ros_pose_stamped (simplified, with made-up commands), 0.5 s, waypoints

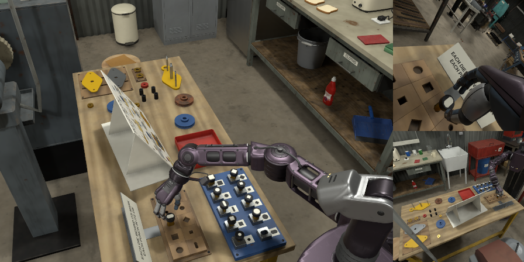R 550 109 903, 0 0 -100, -12 99 0, 37, tips 12 14 104, 20 64 105, 5 64 105, -9 34 55, -18 33 50. Base. Camera -82 446 1843, 63 -43 -65, -57 -83 1
pose: {position: {x: 0.5501, y: 0.1093, z: 0.9034}, orientation: {x: 0.060, y: -0.998, z: -0.001, w: 0.002}}
gripper: {position: 0.0373}
thumb: {thumb_x: 0.0124, thumb_y: 0.0141, thumb_z: 0.1043}
index: {index_x: 0.0202, index_y: 0.0638, index_z: 0.1051}
middle: {middle_x: 0.0051, middle_y: 0.0642, middle_z: 0.1048}
ring: {ring_x: -0.0087, ring_y: 0.0337, ring_z: 0.0550}
little: {little_x: -0.0181, little_y: 0.0326, little_z: 0.0498}
base: {forward: 0.0000, left: 0.0000, turn_left: 0.000}

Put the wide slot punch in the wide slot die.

pose: {position: {x: 0.5513, y: 0.1100, z: 0.8791}, orientation: {x: 0.058, y: -0.998, z: 0.001, w: -0.005}}
gripper: {position: 0.0372}
thumb: {thumb_x: 0.0124, thumb_y: 0.0142, thumb_z: 0.1043}
index: {index_x: 0.0202, index_y: 0.0646, index_z: 0.1049}
middle: {middle_x: 0.0051, middle_y: 0.0648, middle_z: 0.1048}
ring: {ring_x: -0.0088, ring_y: 0.0339, ring_z: 0.0548}
little: {little_x: -0.0174, little_y: 0.0327, little_z: 0.0492}
base: {forward: 0.0000, left: -0.0002, turn_left: 0.000}
